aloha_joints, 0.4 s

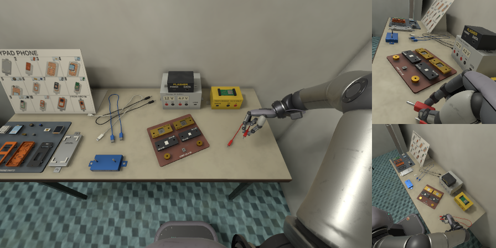R joints 132 24 -16 83 41 -78 -88, 447 -231 123, -48 38 -79, 62 79 0, 0, tips 13 30 104, 13 47 105, 6 38 53, -9 36 46. Torso joints 742. Base. Camera 126 -2 587, 61 0 -79, 0 -100 0
[2.303, 0.420, -0.278, 1.449, 0.710, -1.364, -1.528, 0.00, 0.013, 0.030, 0.104, 0.013, 0.047, 0.105, 0.006, 0.038, 0.053, -0.009, 0.036, 0.046, 0.742, 0.000, 0.000, 0.000]

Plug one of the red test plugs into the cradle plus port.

[2.306, 0.416, -0.277, 1.454, 0.711, -1.360, -1.526, 0.00, 0.016, 0.052, 0.095, 0.018, 0.025, 0.094, 0.005, 0.038, 0.053, -0.008, 0.036, 0.046, 0.742, 0.028, 0.055, 0.002]
